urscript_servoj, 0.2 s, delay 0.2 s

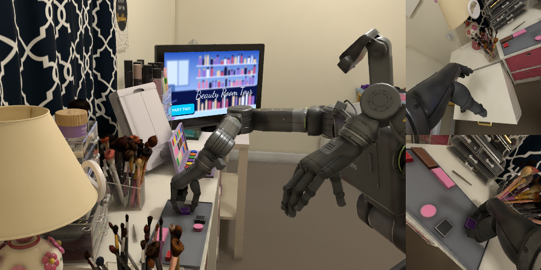R joints 97 35 -88 99 50 -76 72, 612 -128 21, 0 0 -100, 100 -8 0, 15, tips 15 25 124, 15 66 125, 7 43 72, -10 40 64, -21 39 58. L joints 115 74 -65 124 85 -94 48, 444 308 227, 0 0 -100, -100 0 0, 96, tips 15 12 123, 21 -106 124, 4 -106 125, -13 -107 122, -28 -104 102. Torso joints 144. Camera 837 956 568, -24 -93 -28, -97 24 3
servoj([1.6991, 0.6182, -1.5358, 1.7237, 0.8792, -1.3349, 1.2644]) # right
rq_move(216) # right
set_thumb([0.015, 0.025, 0.124]) # right
set_index([0.015, 0.066, 0.125]) # right
set_middle([0.007, 0.043, 0.072]) # right
set_ring([-0.010, 0.040, 0.064]) # right
set_little([-0.021, 0.039, 0.058]) # right
servoj([1.9997, 1.2980, -1.1373, 2.1677, 1.4776, -1.6385, 0.8409]) # left
rq_move(0) # left
set_thumb([0.015, 0.012, 0.123]) # left
set_index([0.021, -0.106, 0.124]) # left
set_middle([0.004, -0.106, 0.125]) # left
set_ring([-0.013, -0.107, 0.122]) # left
set_little([-0.028, -0.104, 0.102]) # left
set_torso([0.144])

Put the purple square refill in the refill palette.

servoj([1.7604, 0.6756, -1.5210, 1.7701, 0.9472, -1.3627, 1.2308]) # right
rq_move(255) # right
set_thumb([0.016, 0.034, 0.122]) # right
set_index([0.016, 0.059, 0.124]) # right
set_middle([0.007, 0.043, 0.068]) # right
set_ring([-0.010, 0.040, 0.060]) # right
set_little([-0.021, 0.039, 0.054]) # right
servoj([1.9979, 1.2985, -1.1385, 2.1694, 1.4764, -1.6369, 0.8421]) # left
